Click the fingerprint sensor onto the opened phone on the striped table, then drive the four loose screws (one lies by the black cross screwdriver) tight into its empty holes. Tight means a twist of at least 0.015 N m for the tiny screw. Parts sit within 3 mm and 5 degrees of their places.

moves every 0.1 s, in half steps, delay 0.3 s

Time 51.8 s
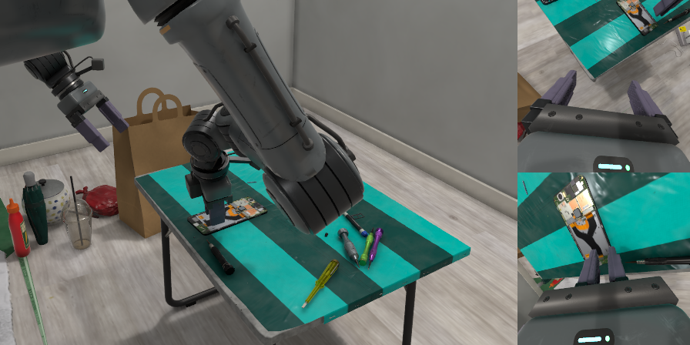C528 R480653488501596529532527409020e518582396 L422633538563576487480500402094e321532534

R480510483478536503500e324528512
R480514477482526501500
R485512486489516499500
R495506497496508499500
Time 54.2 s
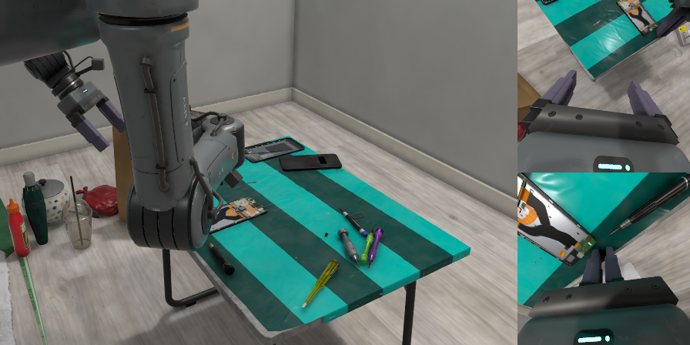C528 R468660481497600500501500400012e475595402 L422633538563576487480500402094e321532534

hold
hold
hold
hold
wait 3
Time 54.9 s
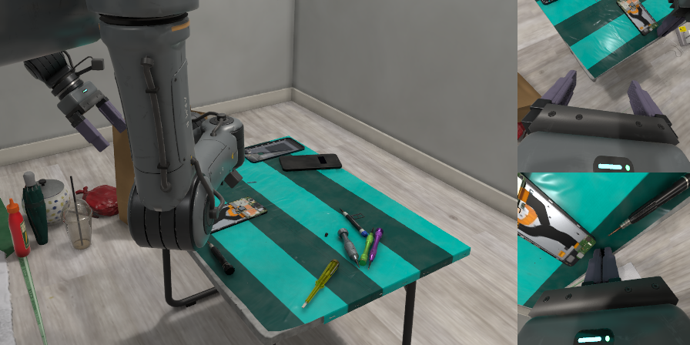C528 R468660481497600500501500400002e475595402 L422633538563576487480500402094e321532534

R500494500500500500509
R504488499
R518484499
R539484498e471500494
R558490497e481500493
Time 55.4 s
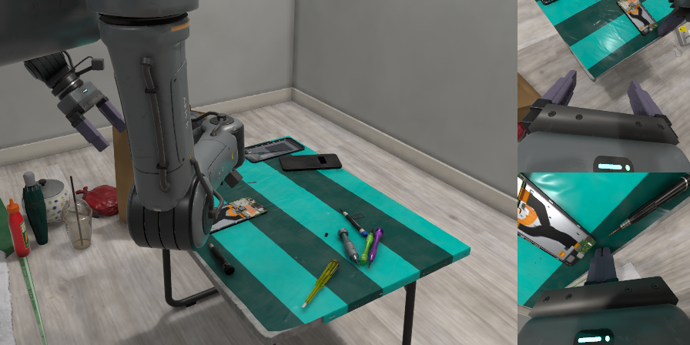C528 R468660481497600500500500400002e474595402 L422633538563576487480500402094e321532534

R565498495
R558506497
R540512500
R521514500
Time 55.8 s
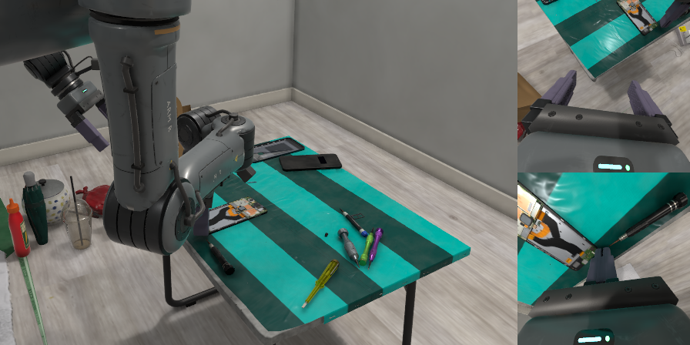C528 R476657481497600500501500400002e469595401 L422633538563576487480500402094e321532534

R504514499
hold
R500502500500500500510
hold
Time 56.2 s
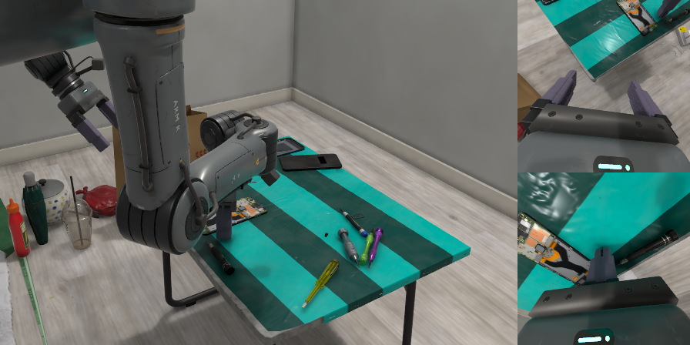C528 R485659480497600500501500400002e473595402 L422633538563576487480500402094e321532534

hold
hold
hold
R500498500
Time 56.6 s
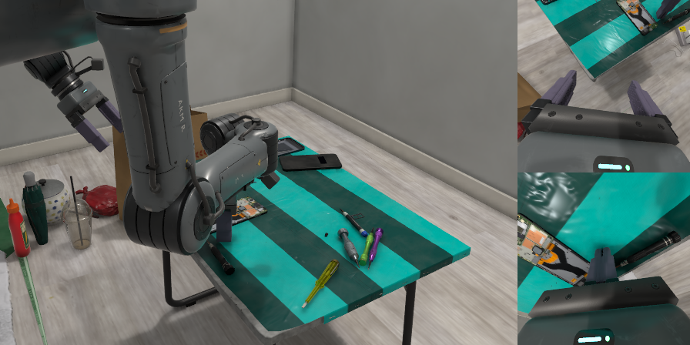C528 R485660480497600500501500400006e475595401 L422633538563576487480500402094e321532534

R500494500500500500503
R504490501
R510490499501500498503
R516488499500500494500
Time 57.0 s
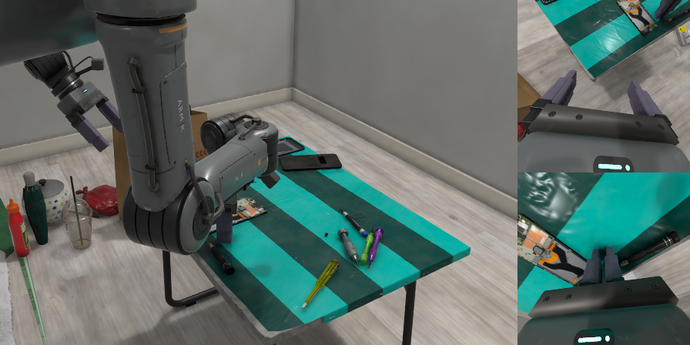C528 R485659480497600500501500400015e474595402 L422633538563576487480500402094e321532534

R521488500500500494500
R519490500500500494500
R515494502
R509498501499500498500
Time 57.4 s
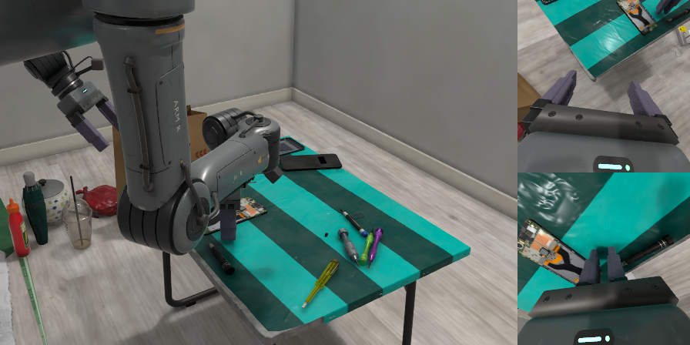C528 R488657480500600500500500400018e473595402 L422633538563576487480500402094e321532534

R504500501499500498500
hold
hold
hold
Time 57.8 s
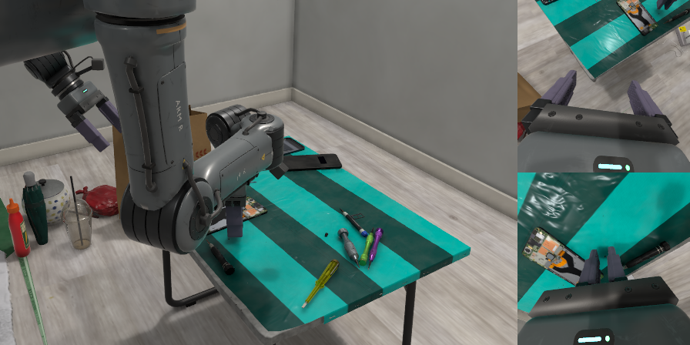C528 R491656480503600500501500400018e474595402 L422633538563576487480500402094e321532534

R500502500
R500506500500498500497
R502510499500496500500
R502514499500496500500
R500514500500496500500
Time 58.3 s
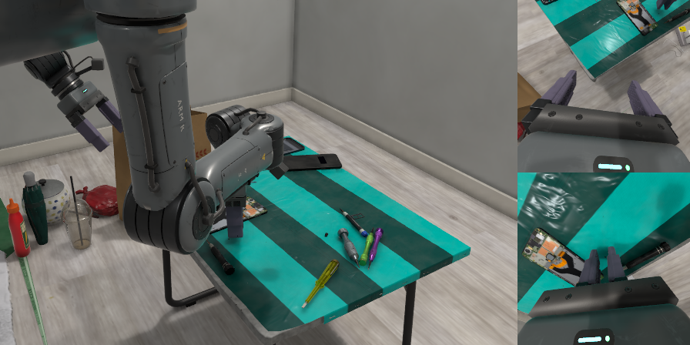C528 R491656480503600500501500400018e475595402 L422633538563576487480500402094e321532534

R502512499500498500496
R501508502
R500504500
R498502501
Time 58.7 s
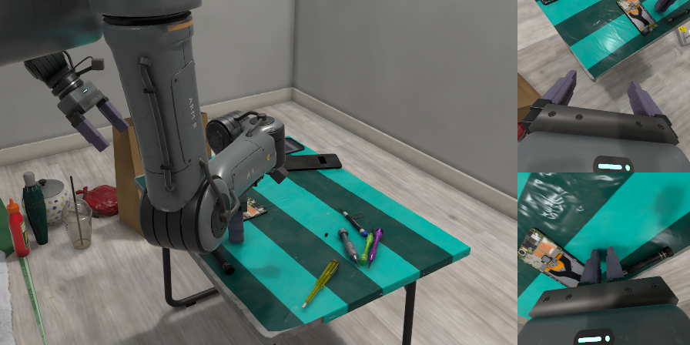C528 R491659480504600500504500400014e480595401 L422633538563576487480500402094e321532534

hold
hold
R500500500500500500486
hold
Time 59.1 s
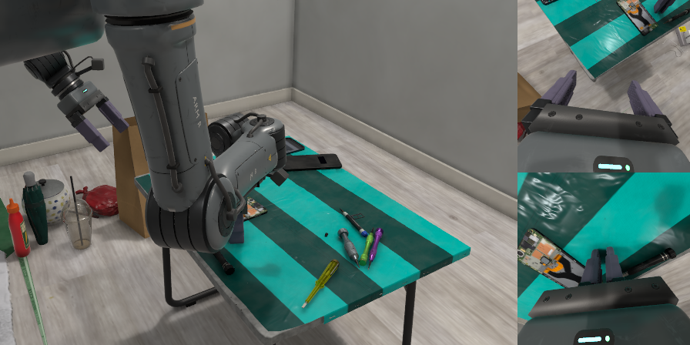C528 R491660480503600500504500400014e481594401 L422633538563576487480500402094e321532534

hold
hold
hold
hold
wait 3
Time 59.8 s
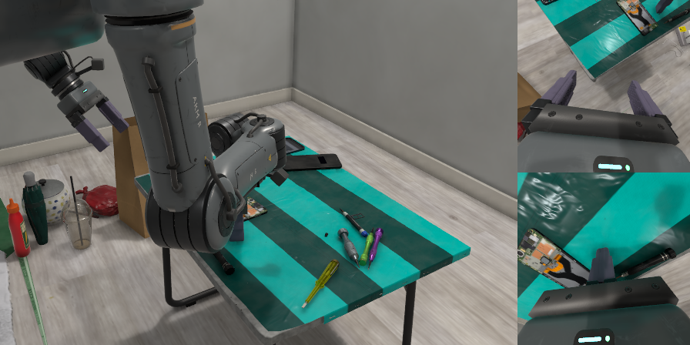C528 R491660480503600500504500400000e481594401 L422633538563576487480500402094e321532534

hold
R500496500500500500510
R498492501500500500518
R496488499
R496484499500500500527
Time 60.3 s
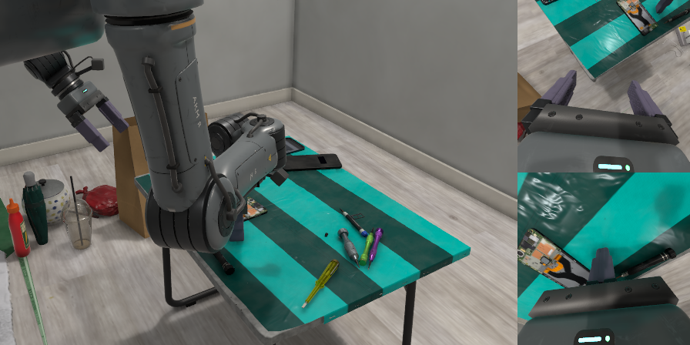C528 R491660480503600500504500400000e481594401 L422633538563576487480500402094e321532534

R494484500
R496486499
R498492499
hold
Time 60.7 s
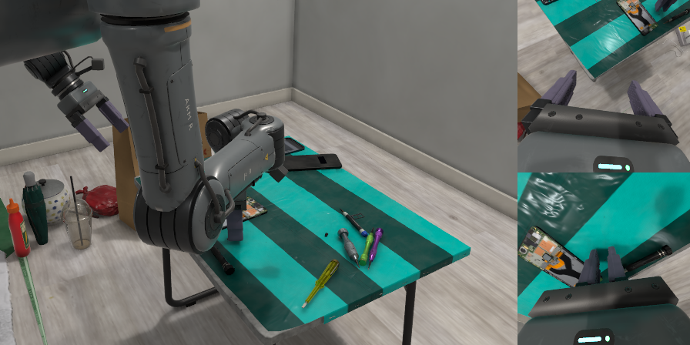C528 R490657480503600500504500400026e477595402 L422633538563576487480500402094e321532534

R500498500
hold
hold
hold
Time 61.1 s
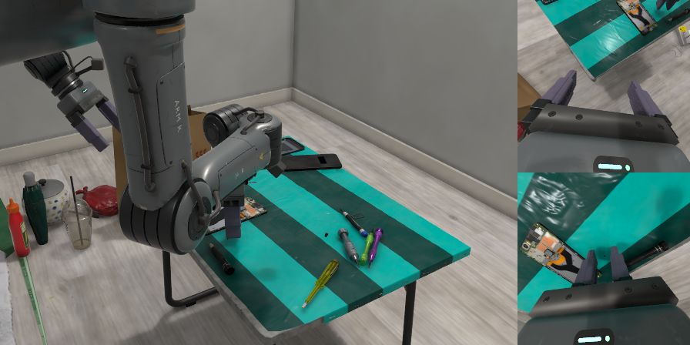C528 R490656480503600500504500400027e474595402 L422633538563576487480500402094e321532534

R500500500502512499500
R500500500502528499500
R500500500502550501500
R498502501502572501500
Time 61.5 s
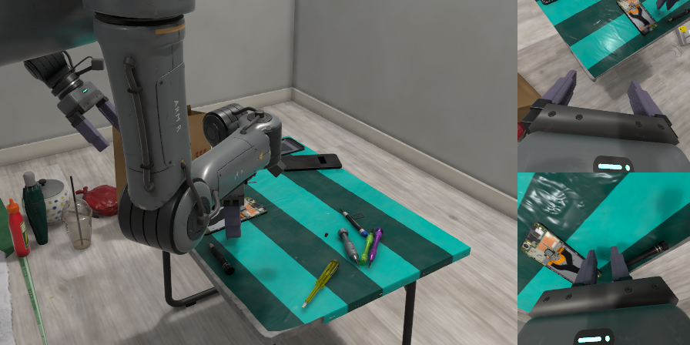C528 R490655480503600500503500400027e473595402 L422633538563576487480500402094e321532534

R498502501502588501500
R499500502504598501500
R499500502504602501500
R499500502502604501500
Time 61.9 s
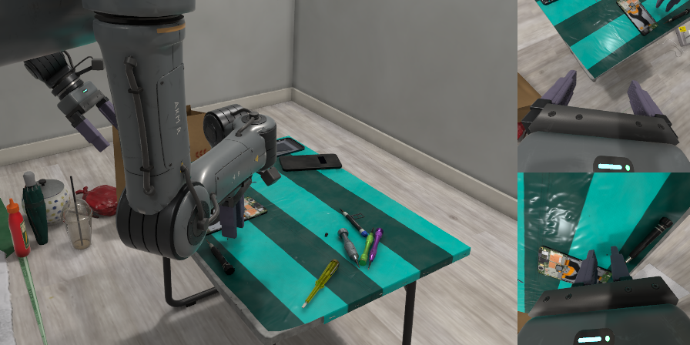C528 R490655480503600500459501409027e473595399 L422633538563576487480500402094e321532534

R499500502502604501500
R497500503504602501500
R499500502504602501500
R499500502503602503500
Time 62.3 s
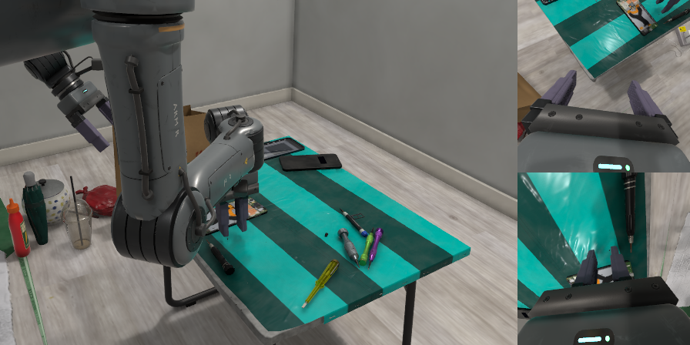C528 R489655481502600500406502466027e473595395 L422633538563576487480500402094e321532534

R499500502503604503500
R497500503502604501500
R499500502502602501500
R501500502502602501500
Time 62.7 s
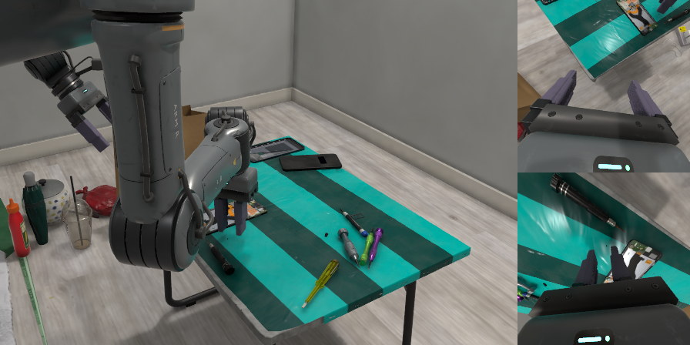C528 R489655481502600501410501543027e472595392 L422633538563576487480500402094e321532534

R499500502502604501500
R497500503503602503500
R497502503503602503500
R499502502503602503500
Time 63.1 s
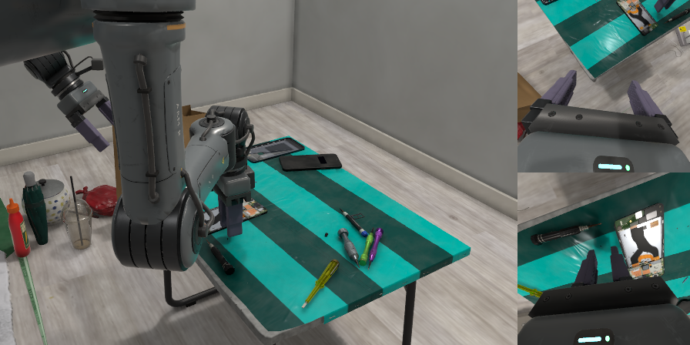C528 R488656482502600502468499595027e473595392 L422633538563576487480500402094e321532534

R499500502501604502500
R499500502501604504500
R499500502501602504500
R499500502501602504500
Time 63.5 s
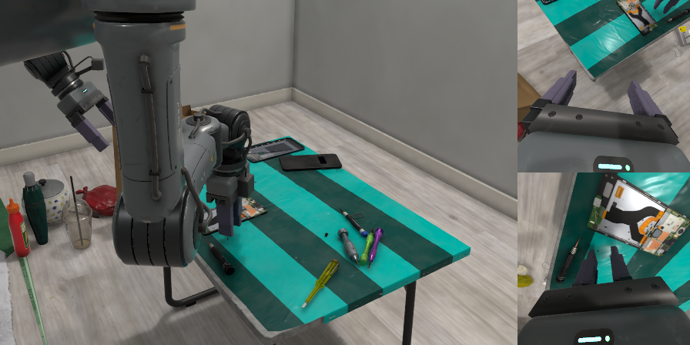C528 R488656482501600503546497589027e472595393 L422633538563576487480500402094e321532534

R499500502501596502500
R498500501501586502500
R498500501501568502500
R498500501501546502500
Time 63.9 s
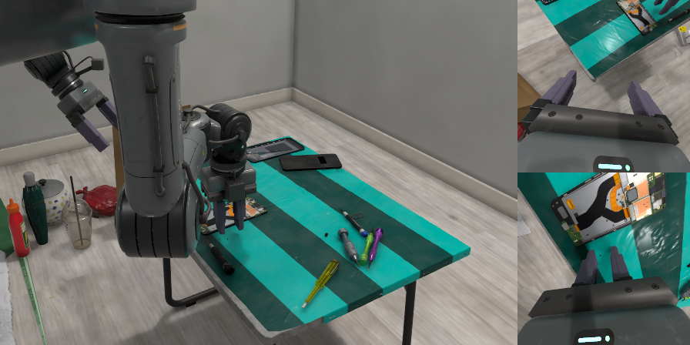C528 R488656483500600503596499529027e472595398 L422633538563576487480500402094e321532534

R501500502500522500500
R502500501500506500500
R502500499
R500500500500500500500
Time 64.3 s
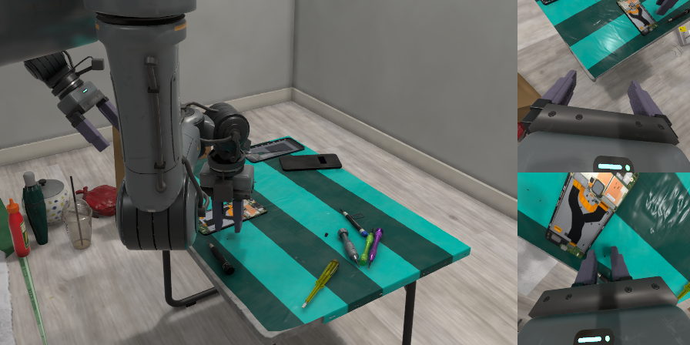C528 R487656483500600504599500484027e471595401 L422633538563576487480500402094e321532534

hold
hold
R500500500500500500485
hold
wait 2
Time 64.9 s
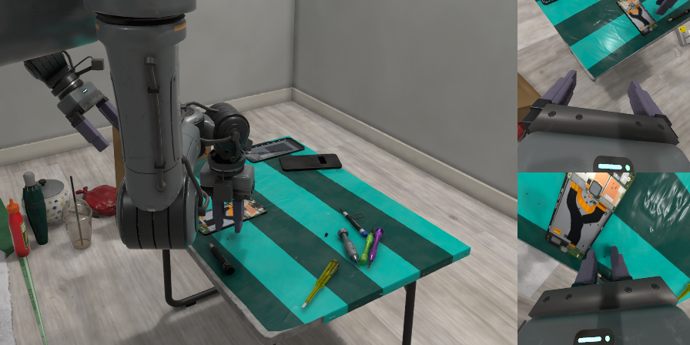C528 R487656483500600504599500483027e471595402 L422633538563576487480500402094e321532534

hold
hold
R500502500
R500506500
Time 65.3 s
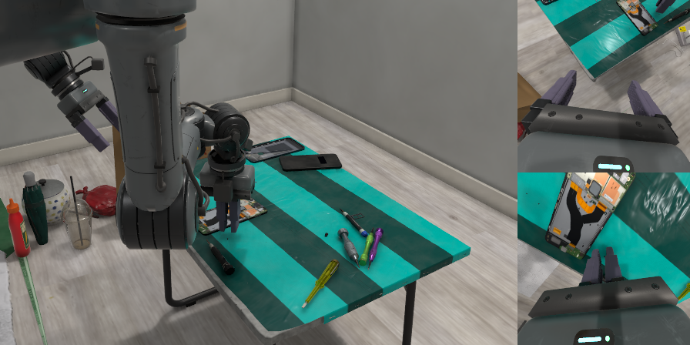C528 R487656483500600504599500483012e471595402 L422633538563576487480500402094e321532534

R500510500
R498512499
R498514499
R500514500e487500498
R500510500
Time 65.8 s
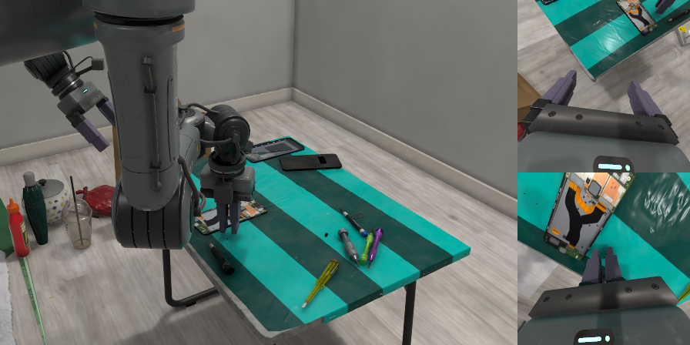C528 R488657483501600504599500483012e469595402 L422633538563576487480500402094e321532534

hold
R500502500
hold
R498500501500500500488
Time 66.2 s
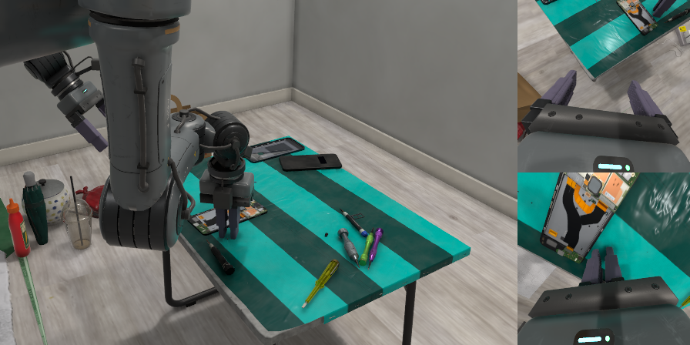C528 R487660483500600503599500483012e466595402 L422633538563576487480500402094e320532534

hold
R500500500
hold
hold
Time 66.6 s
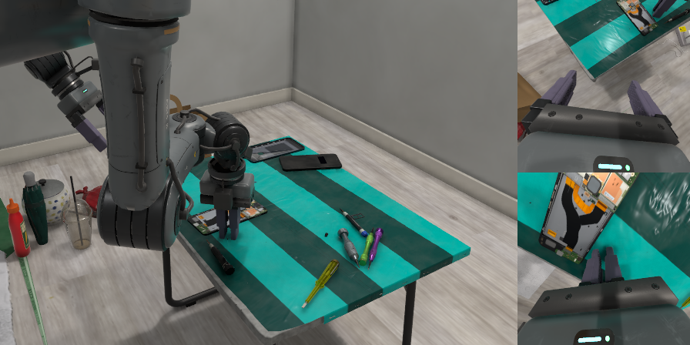C528 R487660483501600504599500483012e465595402 L422633538563576487480500402094e321532534

hold
hold
hold
R500496500
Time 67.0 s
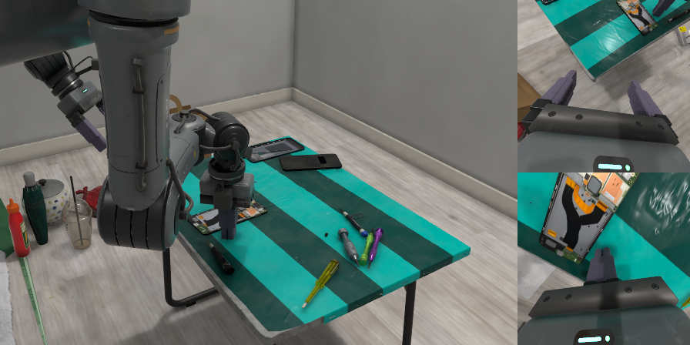C528 R487660483501600504599500483002e465595402 L422633538563576487480500402094e320532534

R498490501502500499509
R495484504509502495500
R488482508519506492500
R475482514529508487500
R469484516540512481500e387474438
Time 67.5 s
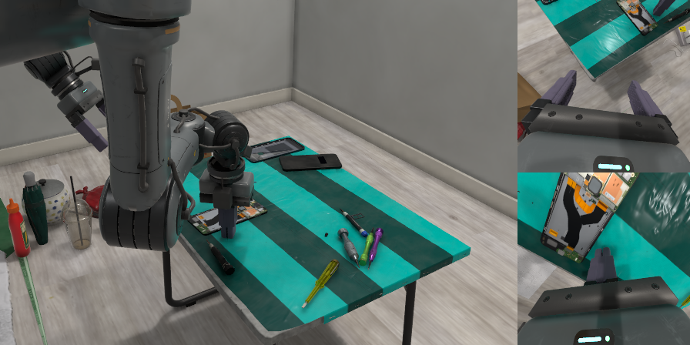C528 R487659483501600504599500483002e466595402 L422633538563576487480500402094e320532534

R468486518548516479500e405466414
R468486518554516479500e429462411
R467488521559514480500e448464420
R463490524559514482500e467472435
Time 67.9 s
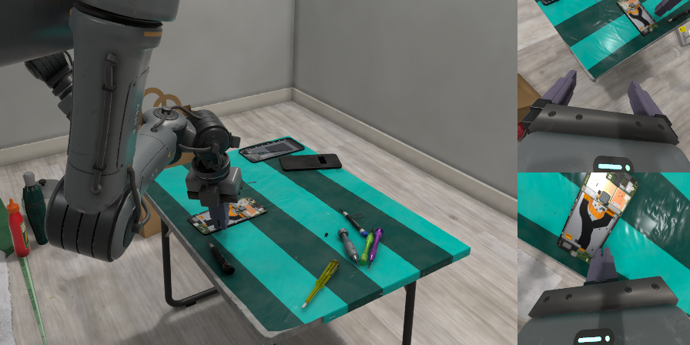C528 R483655486511596525597495476002e450592393 L422633539563576487480500402094e321532534

R460492521558512484500
R464494517554510486500
R472500513543506489500
R481508508531504493500e496498499
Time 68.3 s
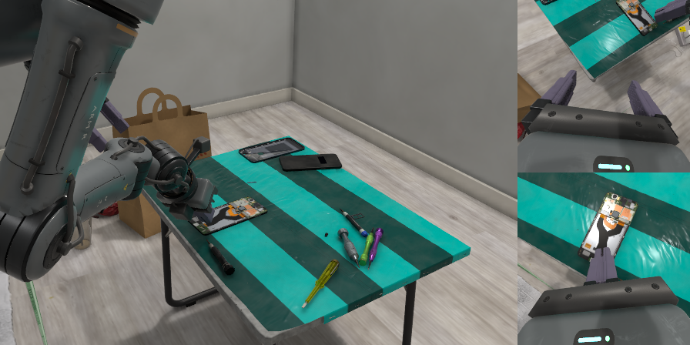C528 R476653491529576558592493462002e438585377 L422633538563576487480500402094e321532534

R492510502518502497500e495498506
R498508501508500500500
R501506502502500499500
R502504499
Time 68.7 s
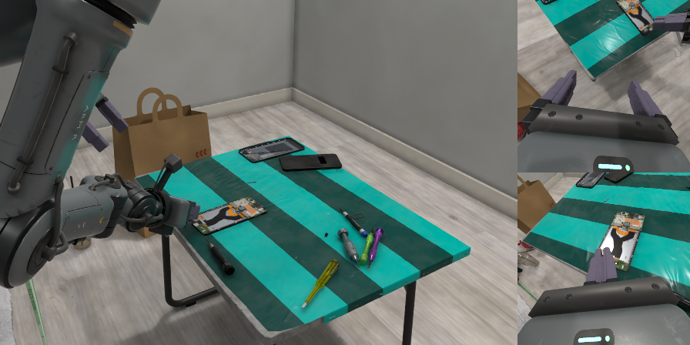C528 R469653493539550577590499456002e436583373 L422633538563576487480500402094e320532534

hold
hold
hold
R502500499500500500490
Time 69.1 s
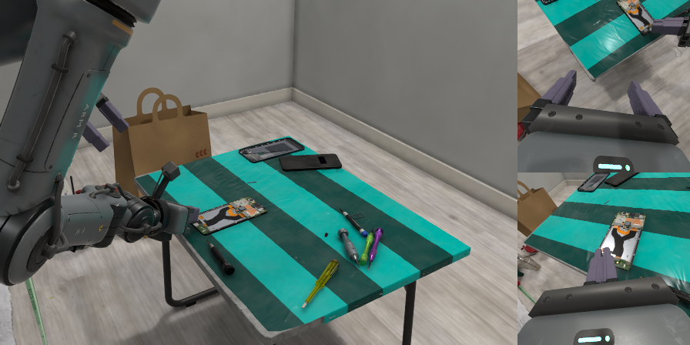C528 R469654493539547579589500455002e436583373 L422633538563576487480500402094e321532534

R506500498
R511500495
R516502491e494498495
R518502490e491496497
R514502491e493496498
R511502495
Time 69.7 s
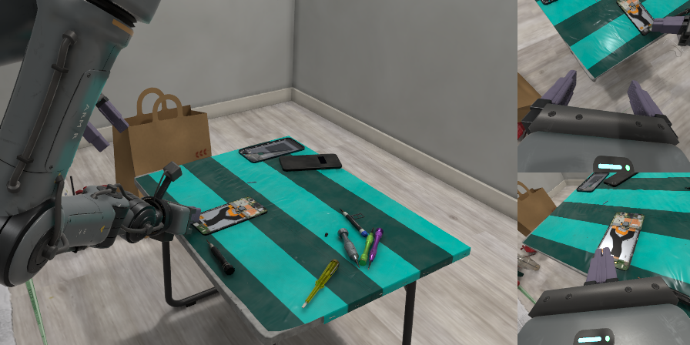C528 R470654493539547579589500455002e437583373 L422633538563576487480500402094e321532534

R507504496
hold
R502502499
R500502500
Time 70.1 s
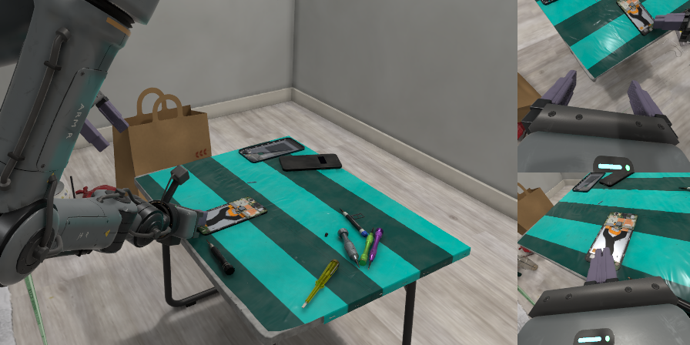C528 R474655491539547579589500455002e436582372 L422633538563576487480500402094e320532534

R498502501500500500510
hold
hold
hold
